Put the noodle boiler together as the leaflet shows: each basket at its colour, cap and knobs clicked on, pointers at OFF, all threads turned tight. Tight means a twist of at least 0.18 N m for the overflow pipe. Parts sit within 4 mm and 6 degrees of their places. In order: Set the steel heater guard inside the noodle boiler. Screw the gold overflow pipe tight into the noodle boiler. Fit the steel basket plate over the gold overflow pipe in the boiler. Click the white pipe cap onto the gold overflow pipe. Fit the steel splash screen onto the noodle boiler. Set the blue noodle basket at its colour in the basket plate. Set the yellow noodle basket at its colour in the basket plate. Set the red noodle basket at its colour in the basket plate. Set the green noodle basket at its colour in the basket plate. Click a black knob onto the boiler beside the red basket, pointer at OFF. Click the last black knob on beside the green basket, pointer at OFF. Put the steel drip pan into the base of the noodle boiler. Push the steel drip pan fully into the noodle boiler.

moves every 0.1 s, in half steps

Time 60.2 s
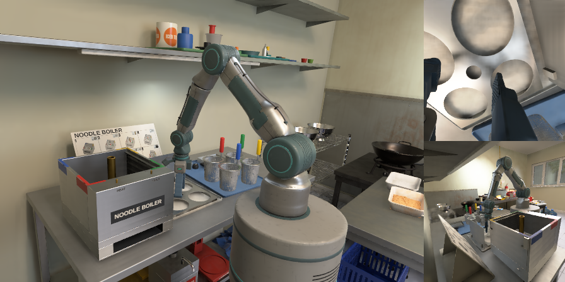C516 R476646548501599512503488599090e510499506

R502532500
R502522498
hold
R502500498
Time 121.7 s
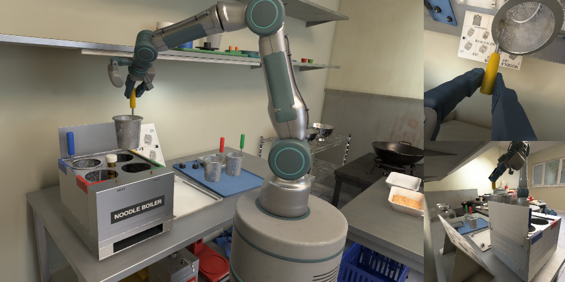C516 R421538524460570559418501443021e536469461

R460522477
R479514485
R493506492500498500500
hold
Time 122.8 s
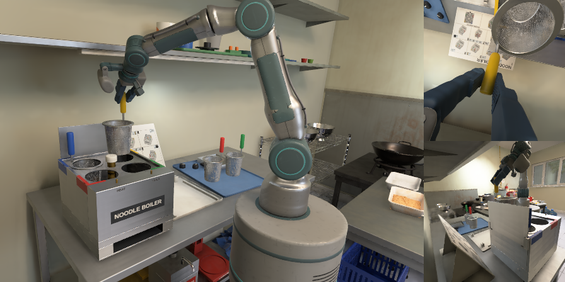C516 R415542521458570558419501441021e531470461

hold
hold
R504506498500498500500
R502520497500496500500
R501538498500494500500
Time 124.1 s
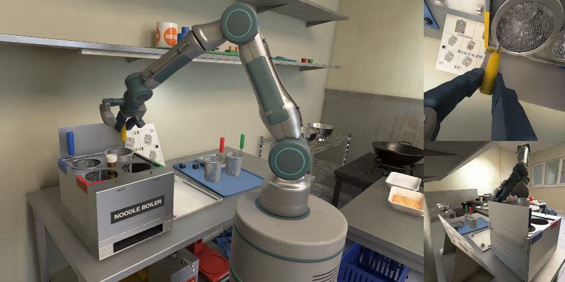C516 R415571521456570557422502438021e521475464

R504520498
R504514498
R506512499
hold
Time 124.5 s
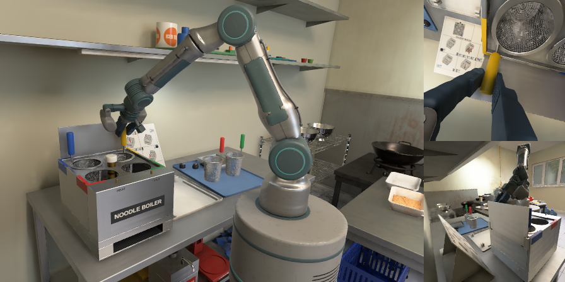C516 R415576520456570557422502438021e519476464

R503500500
hold
hold
hold
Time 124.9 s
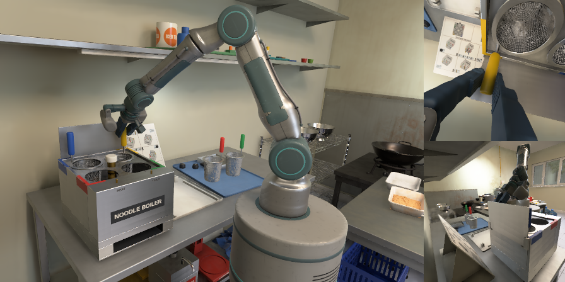C516 R415576520456570557422501438021e519476465

R502500501500498500500
R500500503500496500500
hold
R502500501503498500523
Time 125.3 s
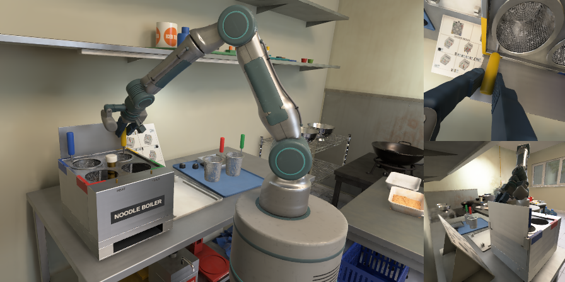C516 R415576521455570555423501436021e519476465

hold
hold
hold
hold
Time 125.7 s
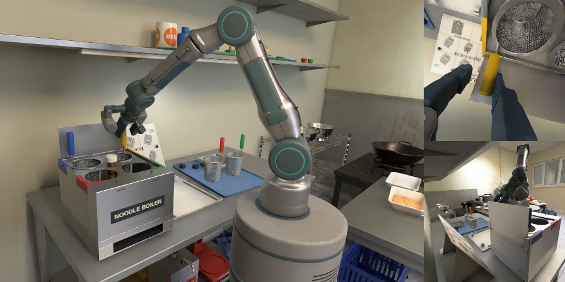C516 R415576521455569556423502436044e519476465

hold
R501496498
R497496495
R494492489
R500478484
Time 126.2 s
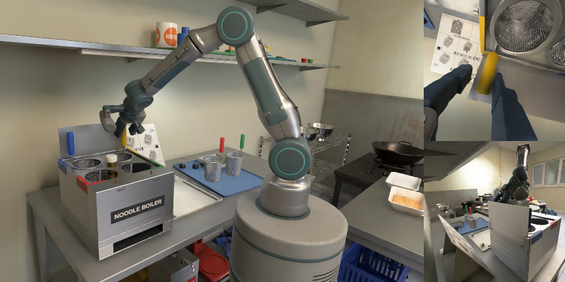C516 R413576520455569556423502436044e518476465

R510460485
R519442482
R524434481500502500503
R533440492498506499500
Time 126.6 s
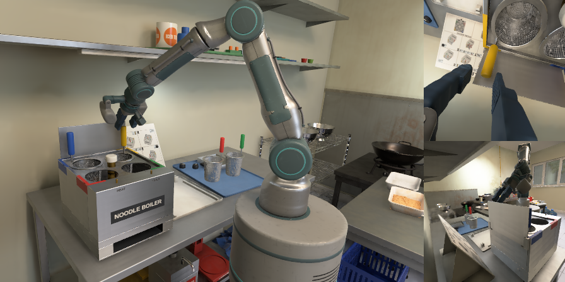C516 R416566516455569556423502436044e525473462

R545454512498510499500
R563470537498516499500
R580484556498524499500
R595498576496534499500
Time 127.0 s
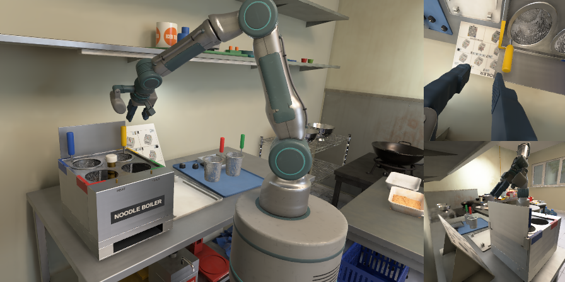C516 R428559523462570560416501445047e534469462

R605510588495544497500
R607516595495552497500
R607522595495558497500
R609524597494562498500
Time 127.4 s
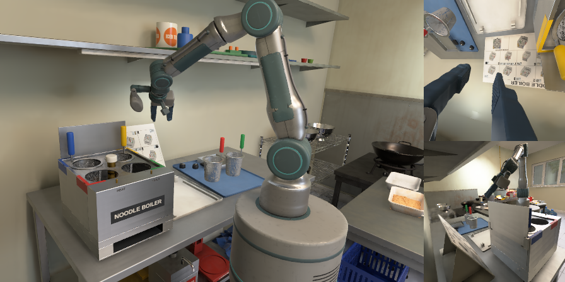C516 R449563542485574566403501477047e536469466

R610526595494566499500
R608526595494568499500
R607526593494568500500
R607524593494568503500
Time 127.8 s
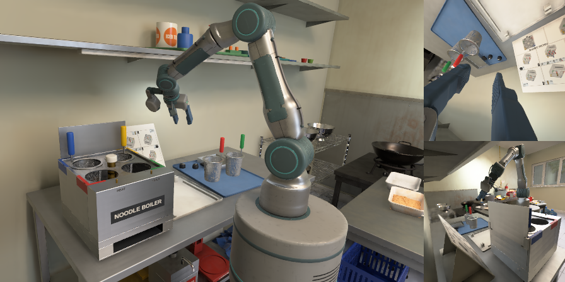C516 R471569561516577562403501523047e531473476

R607524592495566503500
R608524591495564504500
R605524593495562503500
R604522592497556502500
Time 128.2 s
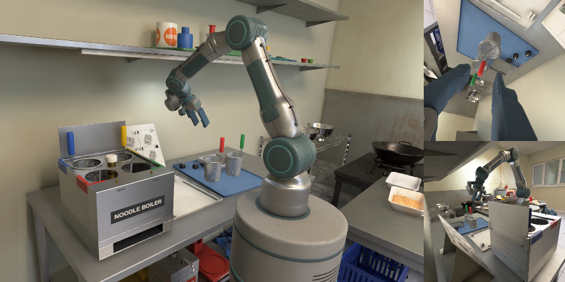C516 R493574580538581545423501564047e528479491

R598522590497550503500
R589524580499542504500
R577528570500532503500
R560530553502522501500
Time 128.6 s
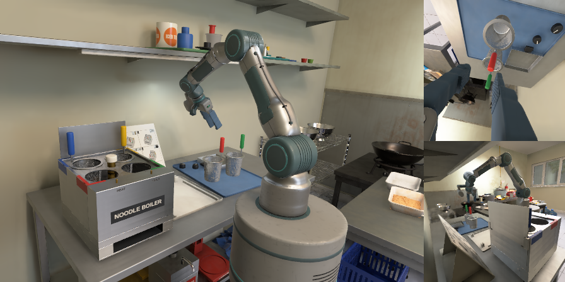C516 R511580598548583529447501585047e529487506

R545532538502514501500
R528524523502508501500
R516516513500504500500
R507506504501502498500
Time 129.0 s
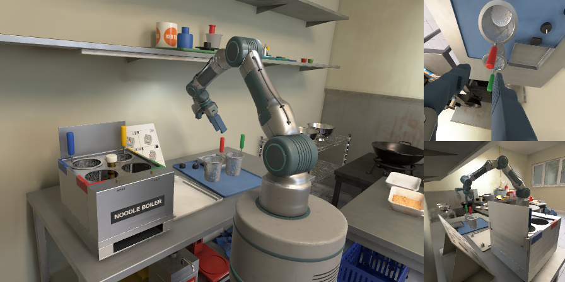C516 R518585604549583525454501589047e530491513

hold
hold
hold
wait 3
R499498497
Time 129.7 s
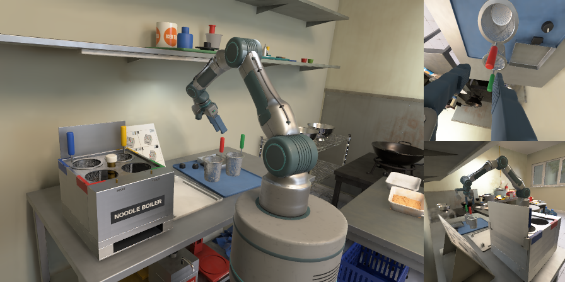C516 R518586604550583526454500589047e530492513

hold
hold
hold
R503506499
R506518501
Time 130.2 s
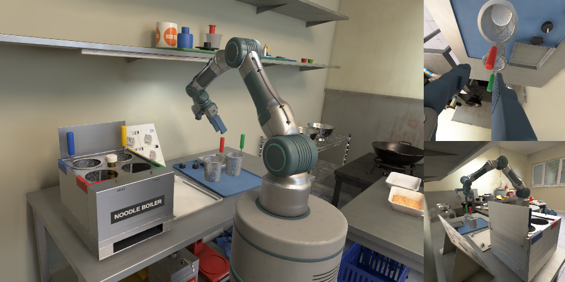C516 R518586604550583526454500589047e529492513

R512534502
R517546502501500503500
R516548504
R514542503
